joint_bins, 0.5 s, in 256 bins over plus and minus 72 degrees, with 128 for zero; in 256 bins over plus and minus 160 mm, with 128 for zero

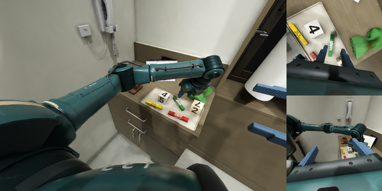R joints 19 31 8 131 -72 75 -39, 357 -120 279, 16 99 -7, 97 -14 18, 110. L joints 80 7 -78 75 54 -103 -79, 559 31 91, 31 24 -92, 63 -78 1, 43. Torso joints 362. Base. Head 27 43. Camera 103 38 455, 66 33 -68, 45 -89 0

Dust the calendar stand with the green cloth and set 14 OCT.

128 128 128 128 128 128 128 255 127 129 129 129 129 125 133 99 128 128 128 128 128 128
